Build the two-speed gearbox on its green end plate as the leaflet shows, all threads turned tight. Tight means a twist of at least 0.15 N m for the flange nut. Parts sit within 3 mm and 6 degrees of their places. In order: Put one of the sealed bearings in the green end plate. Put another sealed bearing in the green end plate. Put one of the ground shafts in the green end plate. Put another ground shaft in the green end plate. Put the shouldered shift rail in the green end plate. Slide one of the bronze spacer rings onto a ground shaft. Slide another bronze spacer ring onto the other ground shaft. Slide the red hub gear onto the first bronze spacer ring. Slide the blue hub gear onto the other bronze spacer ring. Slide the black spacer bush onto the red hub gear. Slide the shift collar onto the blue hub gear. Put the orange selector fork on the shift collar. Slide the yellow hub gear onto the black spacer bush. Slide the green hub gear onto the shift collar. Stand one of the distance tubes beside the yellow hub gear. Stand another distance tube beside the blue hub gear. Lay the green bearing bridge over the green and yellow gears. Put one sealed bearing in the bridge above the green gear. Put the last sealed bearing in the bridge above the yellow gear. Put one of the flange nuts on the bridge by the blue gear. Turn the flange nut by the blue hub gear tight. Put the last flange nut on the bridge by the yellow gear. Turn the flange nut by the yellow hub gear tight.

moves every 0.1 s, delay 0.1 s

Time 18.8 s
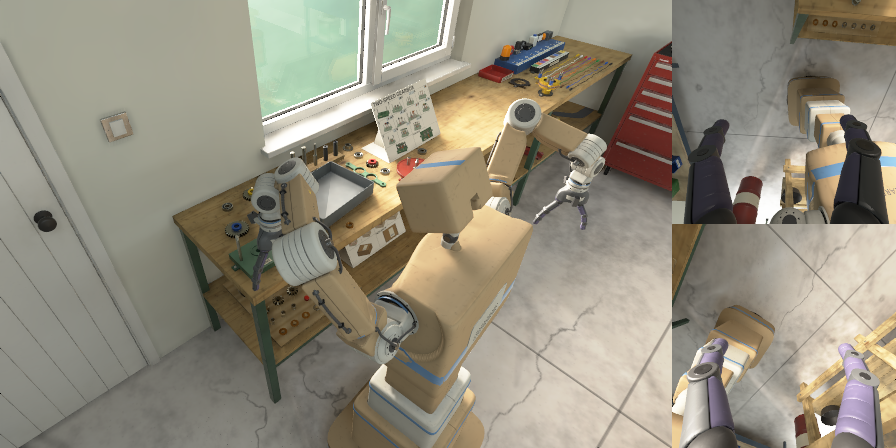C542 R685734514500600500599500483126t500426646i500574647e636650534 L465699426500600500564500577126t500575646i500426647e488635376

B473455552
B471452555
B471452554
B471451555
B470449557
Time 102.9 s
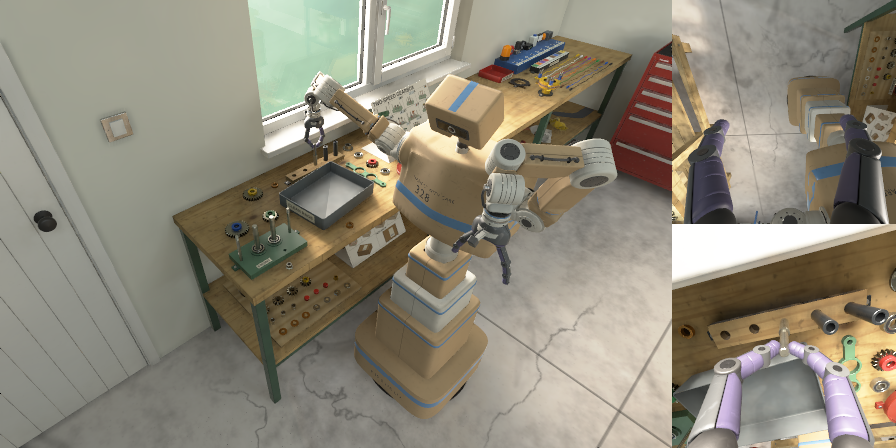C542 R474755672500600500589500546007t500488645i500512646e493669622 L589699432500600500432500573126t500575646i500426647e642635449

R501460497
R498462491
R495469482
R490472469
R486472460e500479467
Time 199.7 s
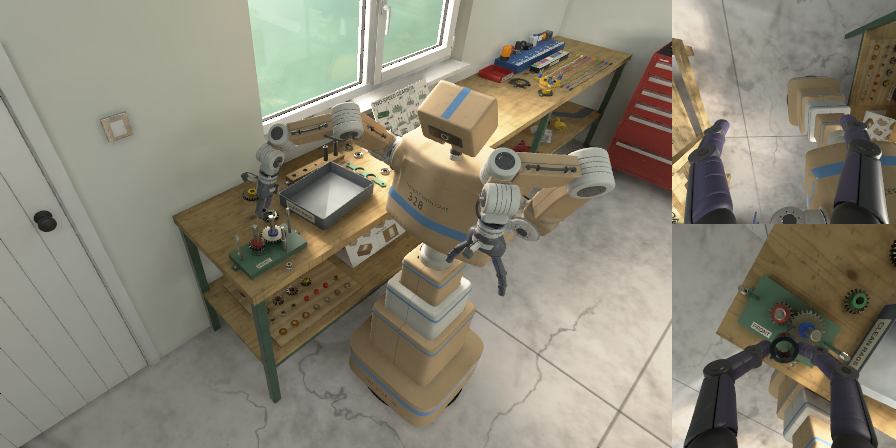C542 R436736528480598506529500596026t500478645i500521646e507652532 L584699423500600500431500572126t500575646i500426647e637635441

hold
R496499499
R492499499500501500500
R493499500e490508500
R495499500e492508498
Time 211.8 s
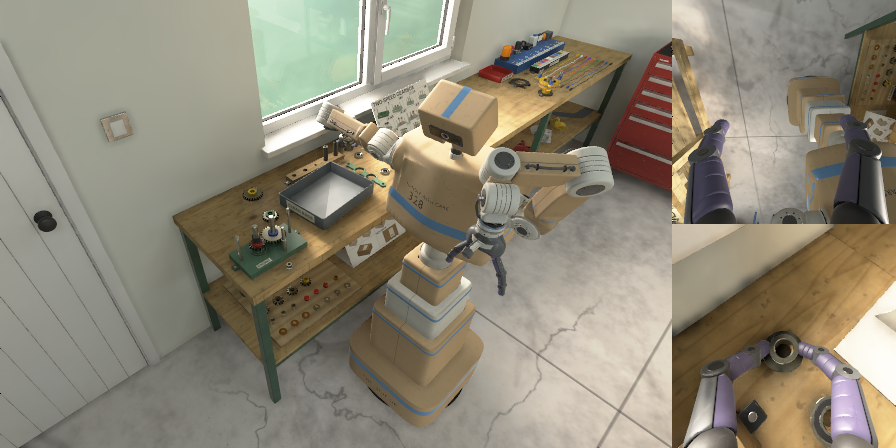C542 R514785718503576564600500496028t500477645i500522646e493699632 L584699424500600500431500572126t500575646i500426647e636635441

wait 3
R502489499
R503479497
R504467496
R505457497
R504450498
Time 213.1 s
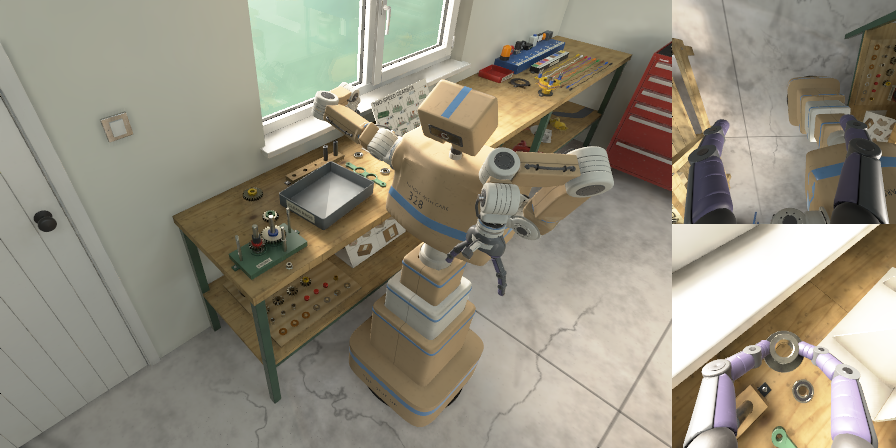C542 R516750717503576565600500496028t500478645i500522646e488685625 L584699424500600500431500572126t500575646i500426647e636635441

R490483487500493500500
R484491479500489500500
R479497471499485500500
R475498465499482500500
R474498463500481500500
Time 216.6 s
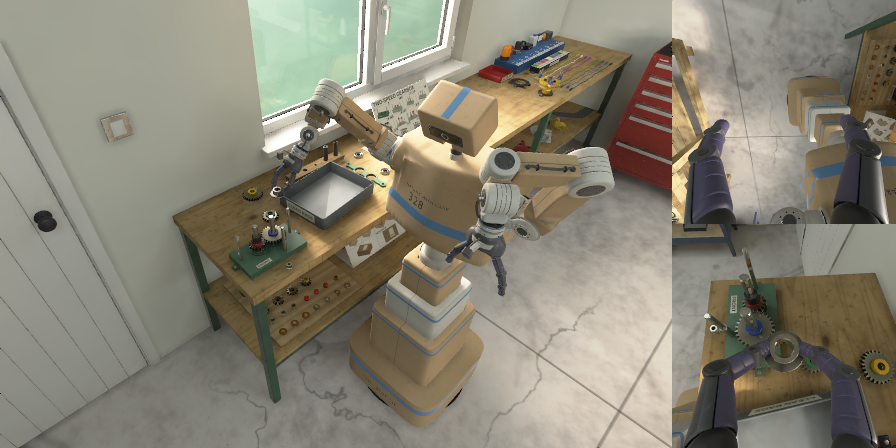C542 R443741565449577461440500580028t500478645i500522646e492648560 L584699423500600500431500572126t500575646i500426647e637635441

R498497486499495501500
R499498492500497500500
R500498496500498500500
hold
hold
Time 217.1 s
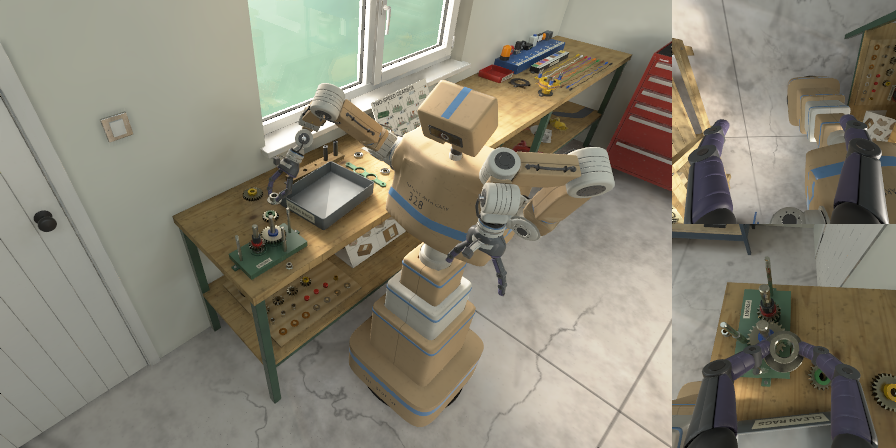C542 R442741557453577456432500573028t500478645i500522646e492649556 L584699423500600500431500572126t500575646i500426647e637635441

R502498501
hold
hold
R500499495e501500496
R499501488e502502490
R498503480e503505482
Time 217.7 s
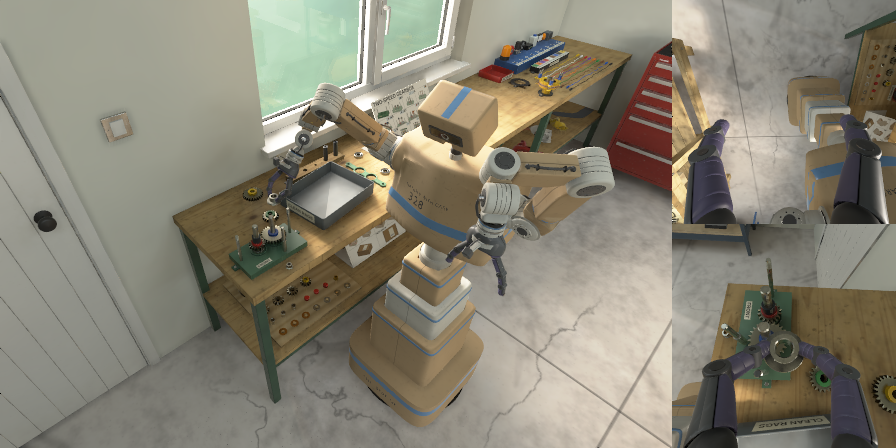C542 R441742555453576456432500573028t500478645i500522646e492649556 L584699424500600500431500572126t500575646i500426647e637635441

R498505476
R498505476
R498505479
R499506486
R501507493
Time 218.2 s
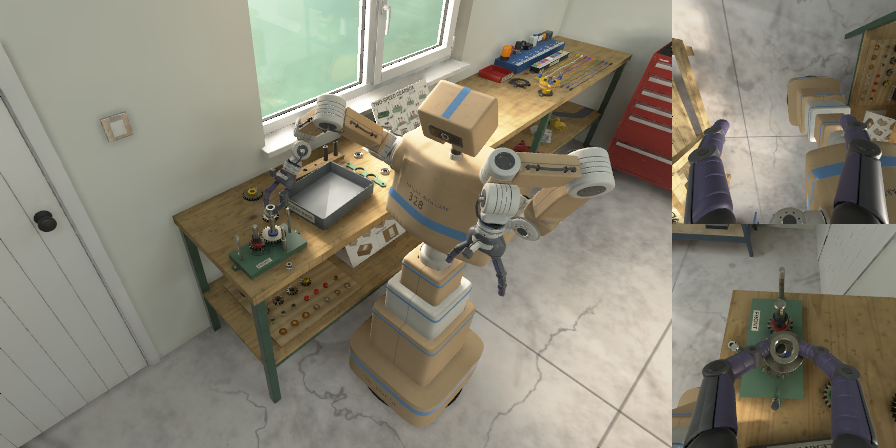C542 R440745543453577456432500573028t500478645i500522646e494652546 L584699423500600500431500572126t500575646i500426647e637635441

R501507498
R501507500
R501509501
R502513500
R502519500
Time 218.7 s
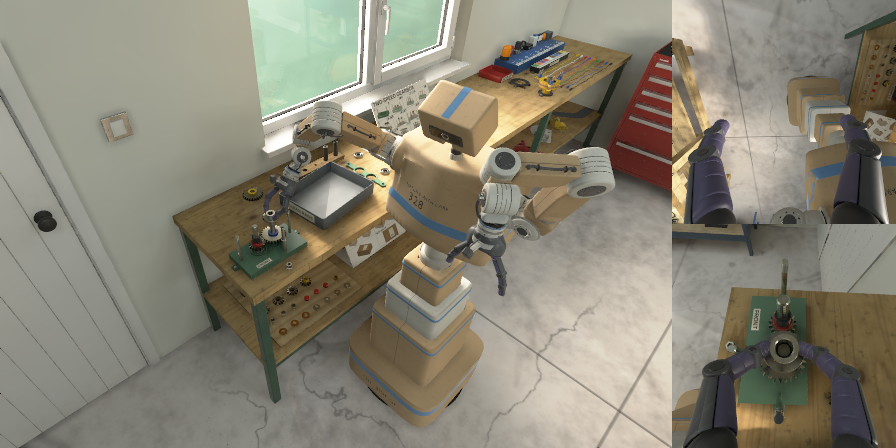C542 R439751542453576456432500573028t500478645i500522646e492656544 L584699423500600500431500572126t500575646i500426647e637635441

R502524500
R502524500
R502521499
R502515500
R502509500e496507501
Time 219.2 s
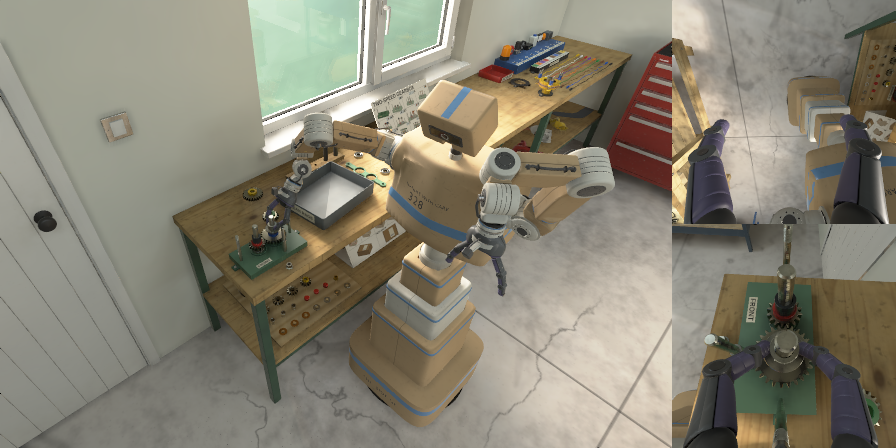C542 R440764542453576456432500573028t500478645i500522646e485666544 L584699423500600500431500572126t500575646i500426647e637635441

R502504500
R501502500
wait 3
Rt500508498i500488497
Rt500501500i500499500
Rt500498500i500502500
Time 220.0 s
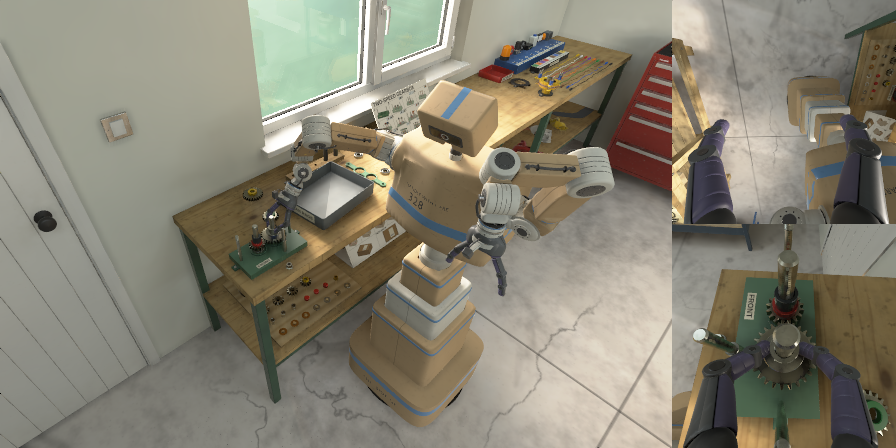C542 R440766542453576456432500573029t500477646i500523646e484668544 L584699423500600500431500572126t500575646i500426647e637635441

Rt500496500i500504500
Rt500495500i500504500
hold
hold
Rt500498500i500502500
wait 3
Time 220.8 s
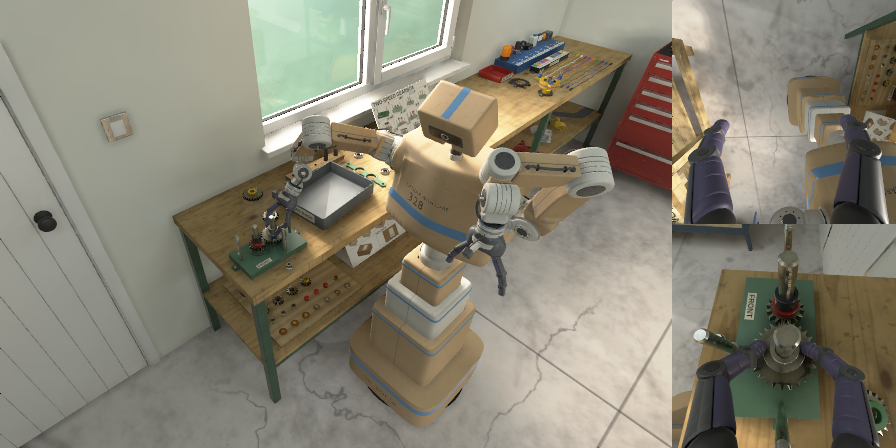C542 R440766541453576456432500573042t500470646i500529646e484668544 L584699423500600500431500572126t500575646i500426647e637635441

hold
R501491501t500502500i500496500
R501481501t500507498i500489497
R502470501t500503499i500495499
R502463500t500499501i500502501
R503464501501500499500
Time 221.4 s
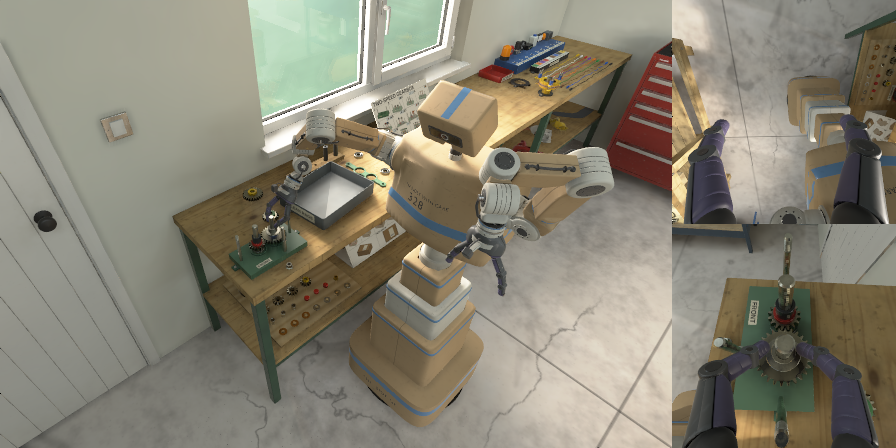C542 R440757542453576456432500573031t500475645i500522645e487663544 L584699423500600500431500572126t500575646i500426647e637635441

R505471504503499498500t500498501
R510481508506497497500i500502500
R516490513509495494500
R522496518513493491500e515491492
R527498522517491490500e516493489
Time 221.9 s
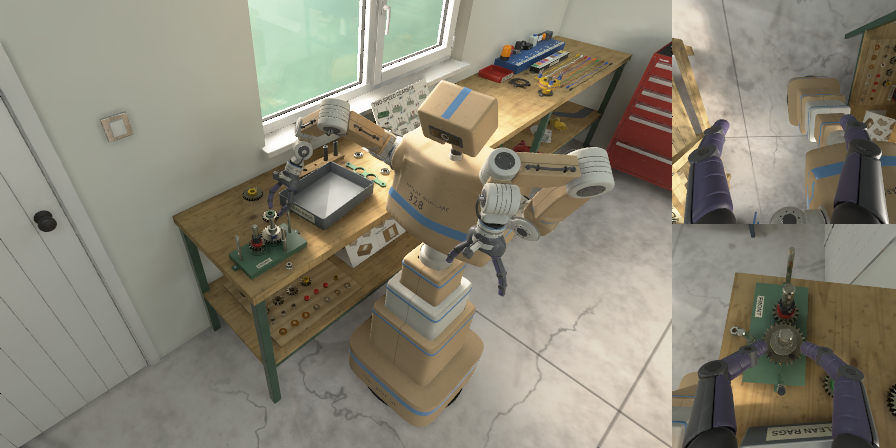C542 R445747546461584463428497569039t500472646i500527647e497653542 L584699423500600500431500572126t500575646i500426647e637635441

R529500524518490489500
R530503524517490487500
R530511524516490486500
R527518523515490487500
R523519519513491489500
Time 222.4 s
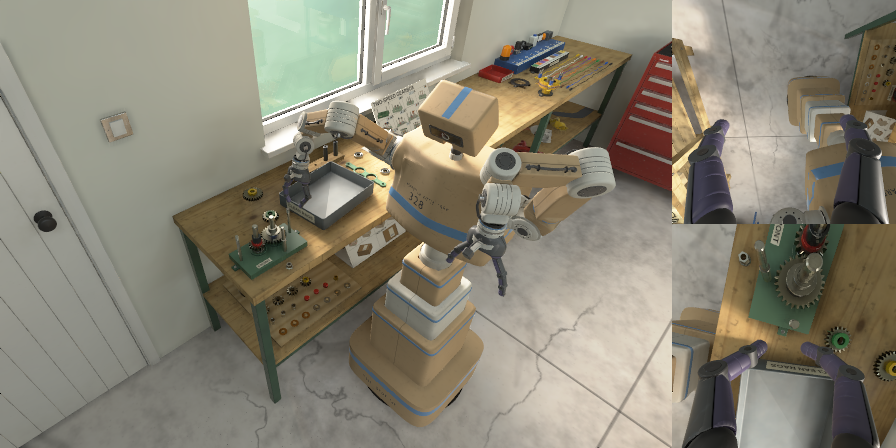C542 R462750559486598486415495553039t500472646i500528647e503652536 L584699423500600500431500572126t500575646i500426647e637635441

R520516516510493490500
R515511512507496493500
R509507508504497496500
R505503504502498497500
hold
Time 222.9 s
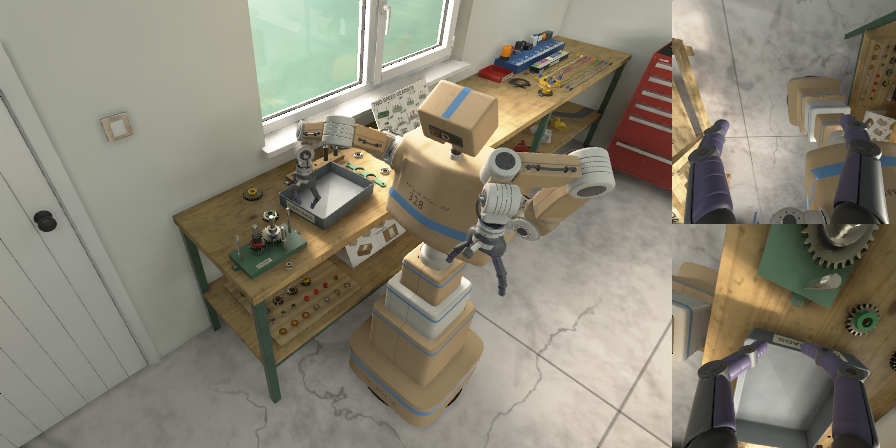C542 R470758566500600500410500544039t500472646i500528647e501659531 L584699423500600500431500572126t500575646i500426647e637635441

hold
hold
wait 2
B497500500
B492501500
B487501500
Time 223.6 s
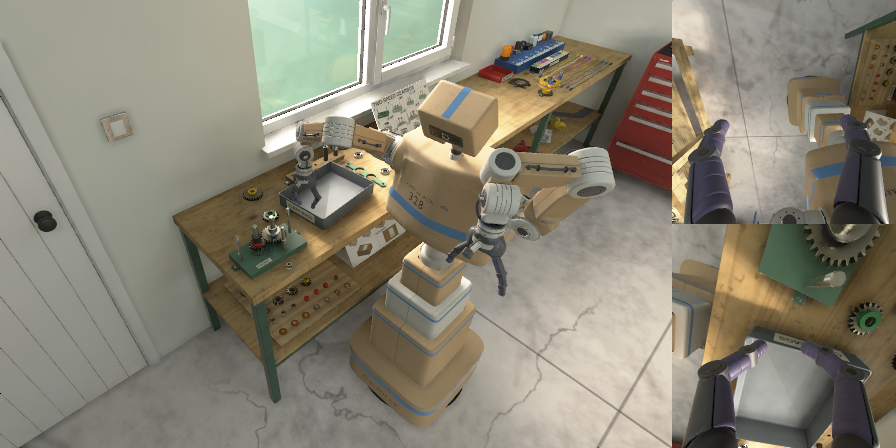C542 R470758566501600500410501544039t500472646i500528647e501660531 L584699424500600500431500572126t500575646i500426647e637635441

B482501500
B476502500
B470503500
B465503500
B460503499
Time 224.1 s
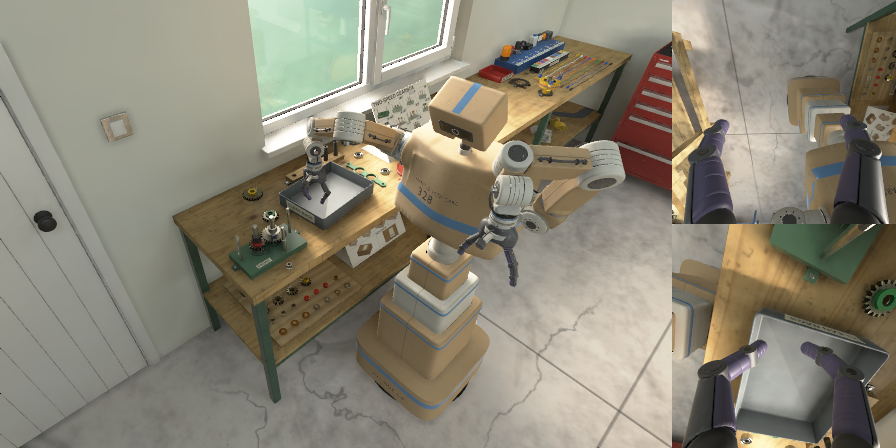C542 R480758575501600500410501544039t500472646i500528647e509660538 L595699432500600500431500572126t500575646i500426647e646635448

B457504499
B452505500
B447505500
B444504500
B439505499
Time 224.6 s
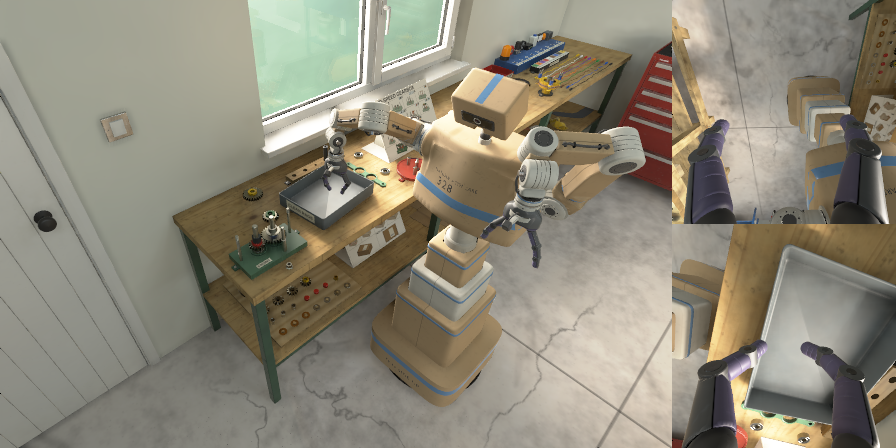C542 R501758591501600500410501544039t500472646i500528647e529660554 L615699448500600500431500572126t500575646i500426647e665635464

B437506499
B434506500
B433505500
B431506499
B429506499
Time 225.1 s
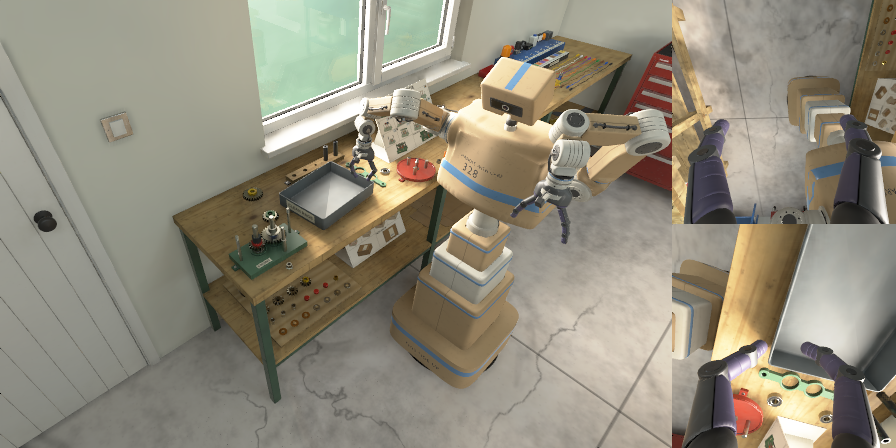C542 R529758614501600500410501544039t500472646i500528647e556660576 L643699471500600500431500573126t500575646i500426647e693635486

B428506500
B427506500
B426507499
B427507499
B428506500
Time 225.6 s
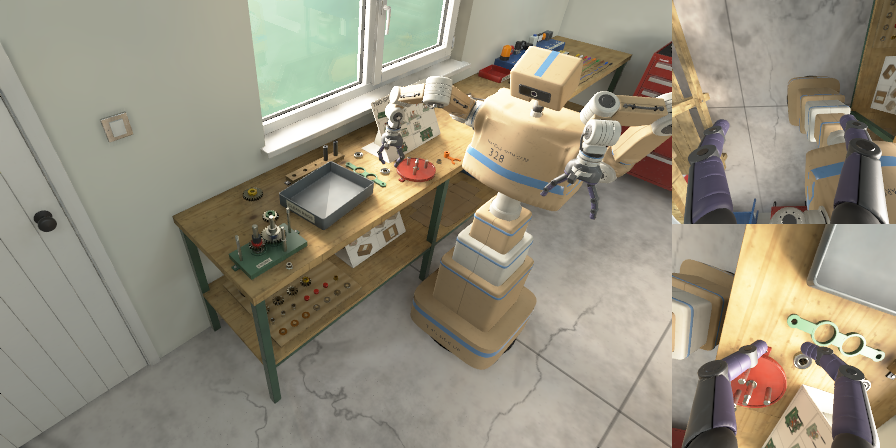C542 R561758639501600500410501544039t500472646i500528647e588660601 L674699496500600500431500573126t500575646i500426647e724635510

B430506500
B431506499
B433506499
B434506500
B437505500
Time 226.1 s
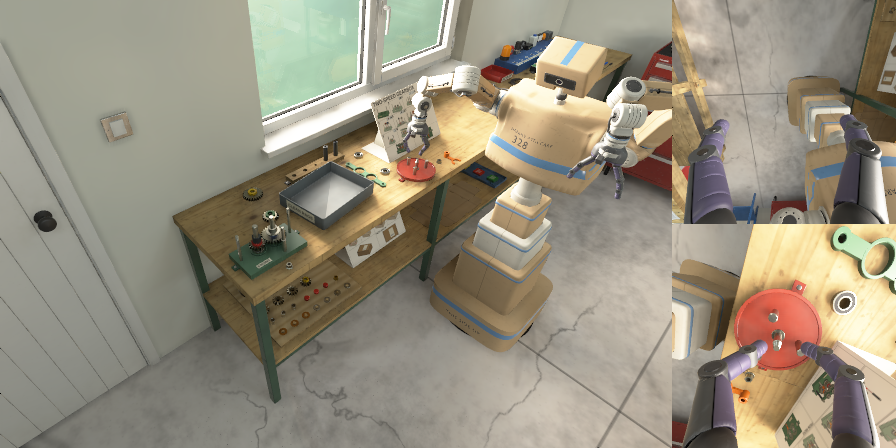C542 R591758664501600500410501544039t500472646i500528647e618660626 L704699520500600500431500573126t500575646i500426647e754635535

B439505499
B442505499
B445505500
B451504500
B455504500
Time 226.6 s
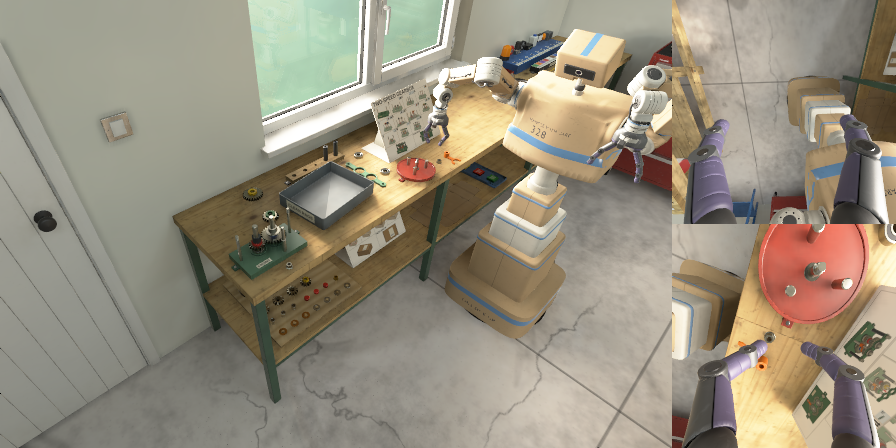C542 R616758684501600500410501544039t500472646i500528647e644660646 L729699540500600500432500573126t500575646i500426647e779635555

B460504500
B464503500
B468502499
B474502499
B480502500
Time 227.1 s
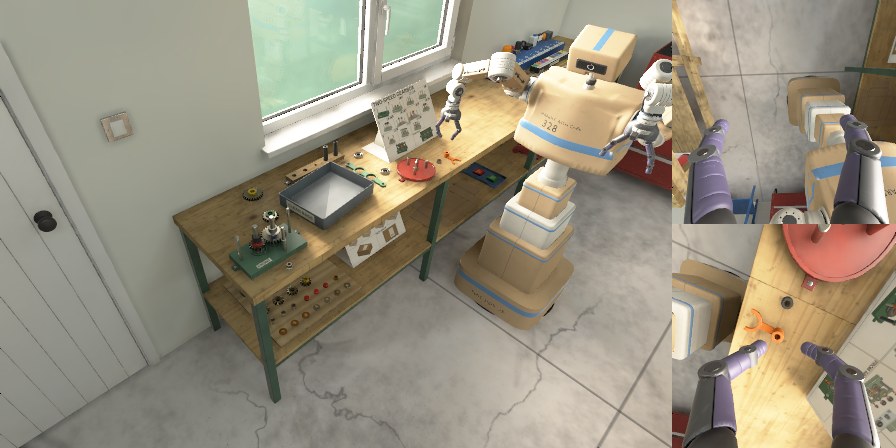C542 R632758696500600500410501545039t500472646i500528647e661660660 L745699552500600500432500573126t500575646i500426647e796635568

B485502500
B491501500
B496500500
hold
hold
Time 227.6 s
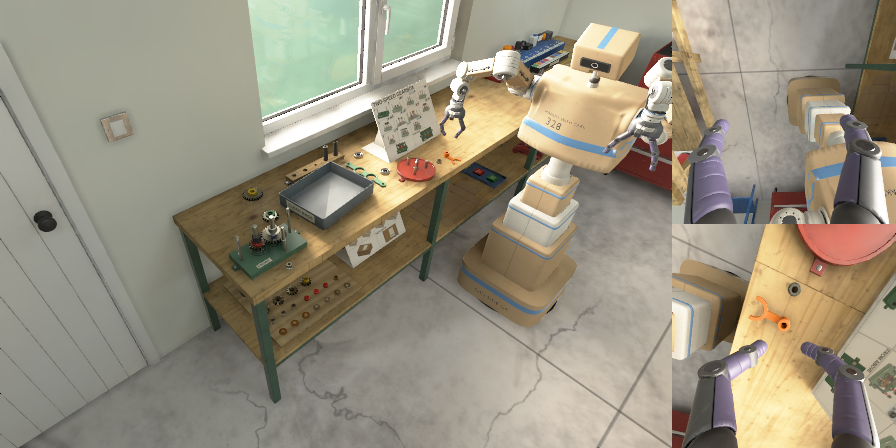C542 R636758700501600500410501545039t500472646i500528647e666660664 L749699556500600500432500573126t500575646i500426647e802635573

hold
R502498501
hold
hold
hold
R501508501
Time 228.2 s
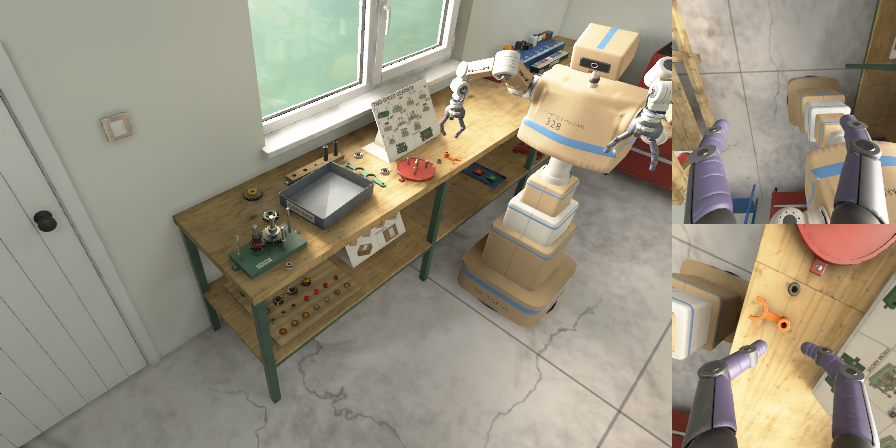C542 R636758700501600500410501545039t500472646i500528647e666660664 L749699556500600500432500573126t500575646i500426647e802635573

R502517502
R503525503
R503529503
R502523502500500501500
R502515502
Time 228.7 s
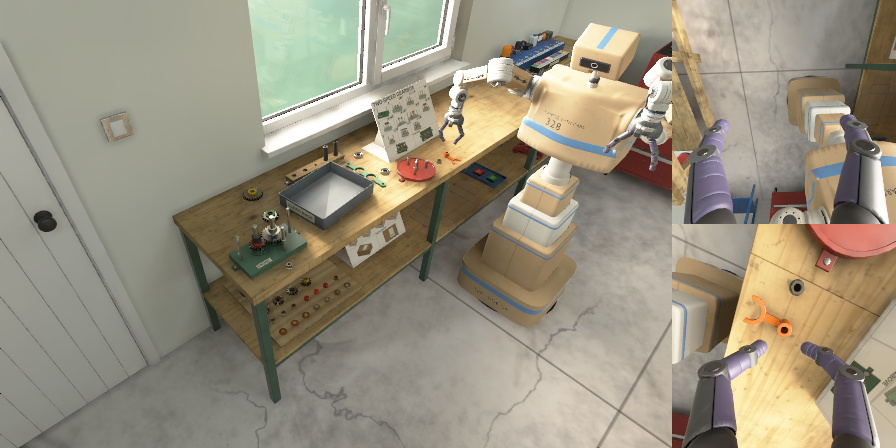C542 R637768700501600500410501545039t500472646i500528647e661667663 L749699556500600500432500573126t500575646i500426647e802635573

R502508502
R502504501
R501501500
hold
hold
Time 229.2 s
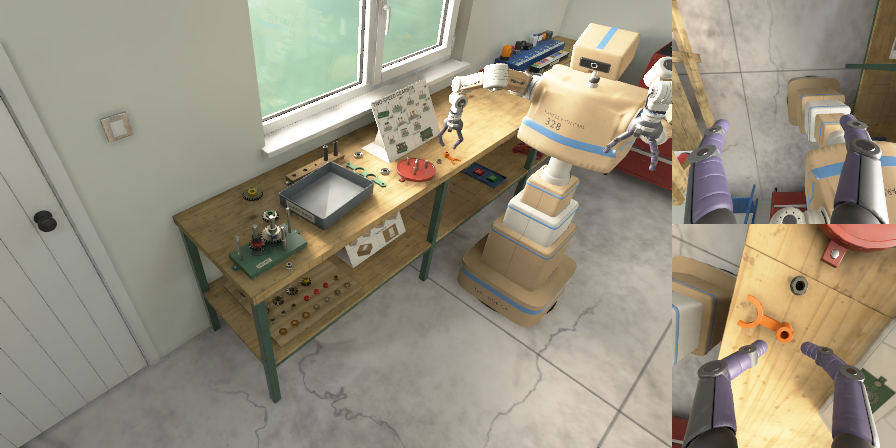C542 R637774701500600500411500545039t500472646i500528647e659671663 L749699556500600500432500573126t500575646i500426647e802635573

hold
hold
R501508500
R500518500
R500521501
R501519501
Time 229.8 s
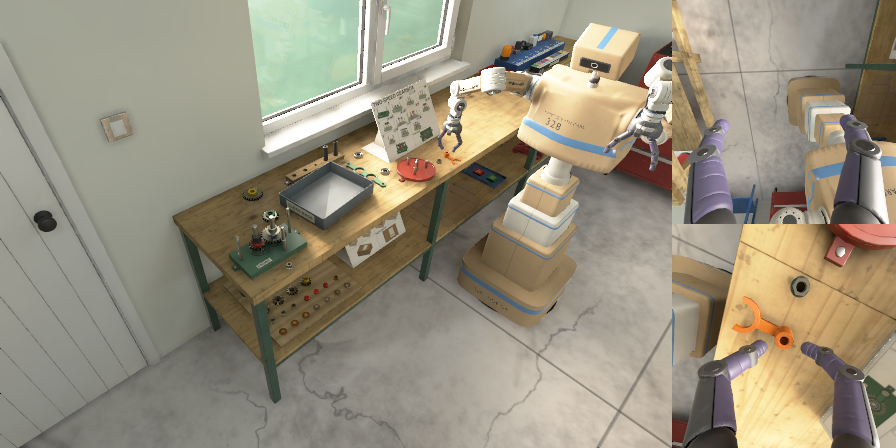C542 R637779701500600500410500544039t500472646i500528647e657675663 L749699556500600500432500573126t500575646i500426647e802635573

R501513501e495509501
R501506500
hold
hold
hold
Rt500512500i500488500
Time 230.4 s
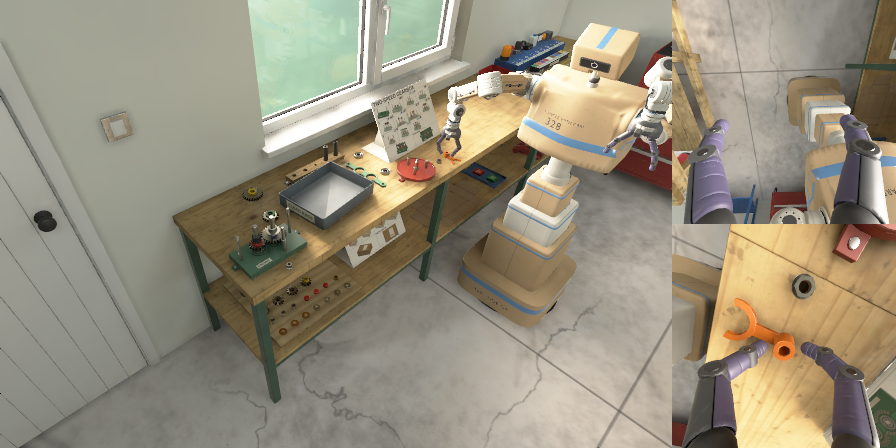C542 R637784701500600500410500545039t500472646i500528647e655680663 L749699556500600500432500573126t500575646i500426647e802635573

R501499501
Rt500511500i500488500
Rt500502498i500496498
Rt500507497i500488495
Rt500512494i500481491
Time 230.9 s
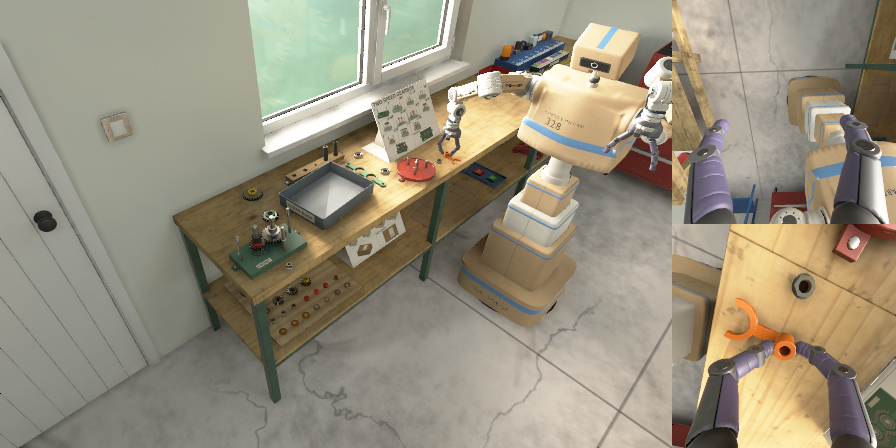C542 R637784701500600500410500545023t500481646i500520647e655680663 L749699556500600500432500573126t500575646i500426647e802635573

Rt500513495i500481492
Rt500514494i500480492
Rt500514495
hold
hold
R500490499500502500500
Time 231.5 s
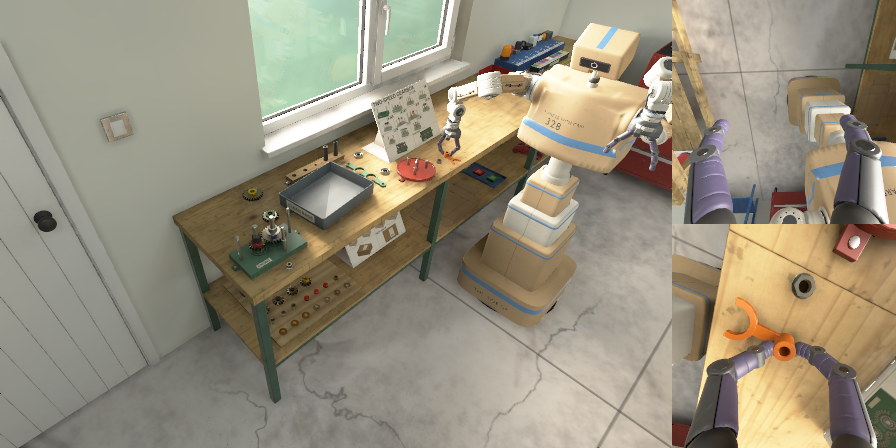C542 R637784701500600500410500545020t500482645i500518646e655680663 L749699556500600500432500573126t500575646i500426647e802635573

R499482498500504500500
R498481494500511500500
R495481489500519500500
R492481484500527500500
R491482482500532500500
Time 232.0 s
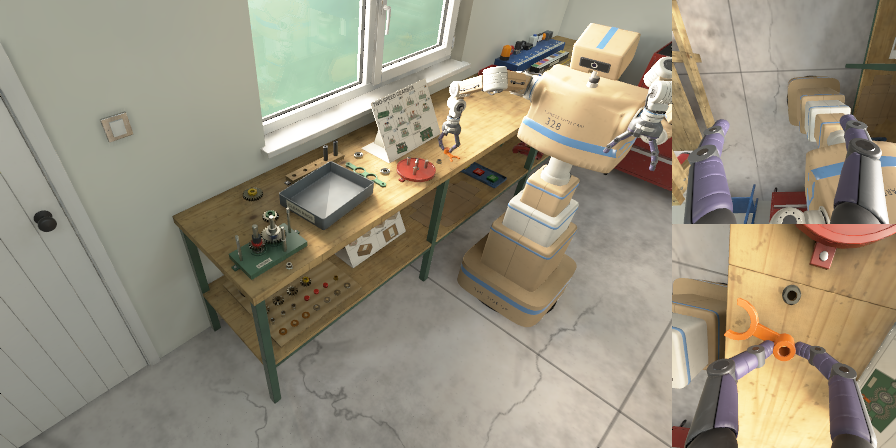C542 R635776697500600500422500563020t500482646i500518646e659674662 L749699556500600500432500573126t500575646i500426647e802635573

R490482481500534500500e512485498
R489482480499535500500e511484500
R489481480499535501500e511486500
R490482481500534500500e510488499
R490482480500535500500e508488501
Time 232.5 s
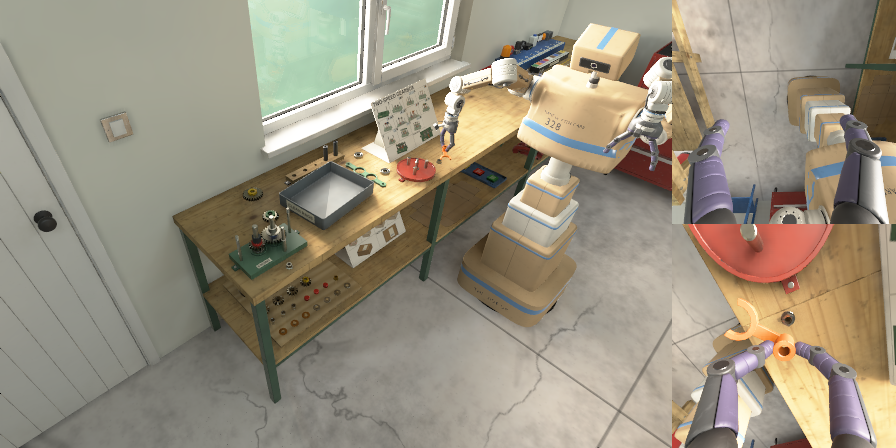C542 R629767686500600500475500597020t500482646i500518646e665666660 L749699556500600500432500573126t500575646i500426647e802635573

R490482480499535500500
R490481480499535501500
R490482481499534500500
R490482481499535500500
R490483481500535500500
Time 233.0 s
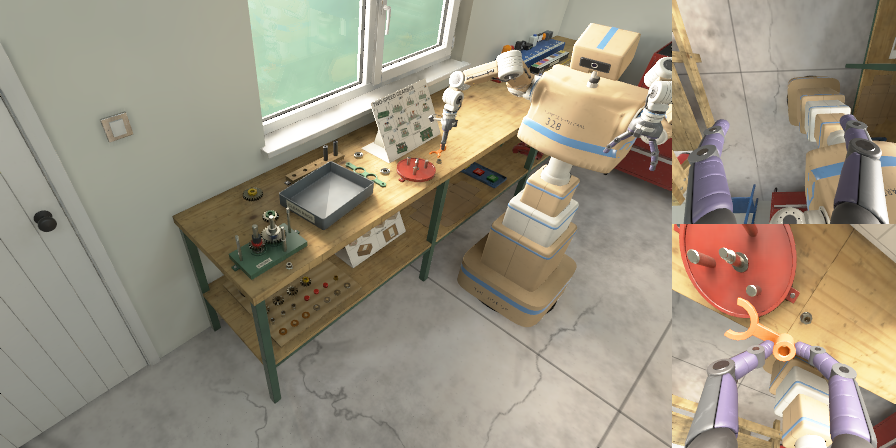C542 R623758675500600500539500592020t500482646i500518646e669660662 L749699556500600500432500573126t500575646i500426647e802635573

R490482481500535500500e500490509
R490482481499535500500
R490481481499534501500e498496506
R490482481500534501500e497501502
R490482480500535500500e494504501
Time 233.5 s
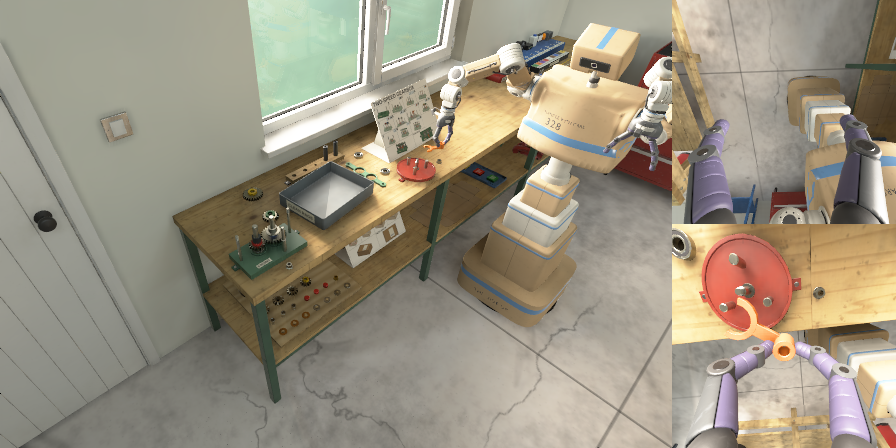C542 R617749664500600500587500550020t500482646i500518646e670655665 L749699556500600500432500573126t500575646i500426647e802635573

R490482480499535500500e491506501
R490482481499534500500e490507503
R490482481499535500500e488507505
R492485484500531500500e487506506
R493487486500526500500e487506507
